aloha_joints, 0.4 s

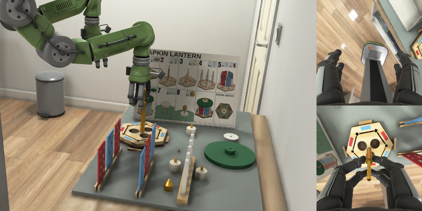R joints -6 -36 66 71 136 126 -81, 401 -164 144, 0 0 -100, -73 -68 0, 10, tips 18 -13 146, 18 13 146, -18 6 143, -18 -5 143. L joints -6 -55 80 85 125 141 -128, 345 172 222, 0 0 -100, 20 -98 0, 126, tips 18 74 147, 18 -74 147, -18 -74 147, -18 74 147. Torso joints 831. Base. Camera -198 -1298 657, 48 80 -37, 87 -49 7
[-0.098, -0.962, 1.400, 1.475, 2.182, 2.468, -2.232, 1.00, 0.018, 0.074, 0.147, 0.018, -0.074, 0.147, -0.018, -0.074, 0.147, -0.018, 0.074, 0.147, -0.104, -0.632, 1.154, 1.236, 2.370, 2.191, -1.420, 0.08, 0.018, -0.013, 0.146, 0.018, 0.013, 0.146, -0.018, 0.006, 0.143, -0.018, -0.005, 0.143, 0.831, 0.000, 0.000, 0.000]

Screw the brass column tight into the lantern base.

[-0.099, -0.962, 1.401, 1.475, 2.182, 2.468, -2.231, 1.00, 0.018, 0.074, 0.147, 0.018, -0.074, 0.147, -0.018, -0.074, 0.147, -0.018, 0.074, 0.147, -0.111, -0.496, 1.001, 1.298, 2.322, 2.267, -0.548, 0.00, 0.019, 0.001, 0.140, 0.018, -0.008, 0.137, -0.018, -0.007, 0.137, -0.018, 0.006, 0.137, 0.831, 0.000, 0.000, 0.000]
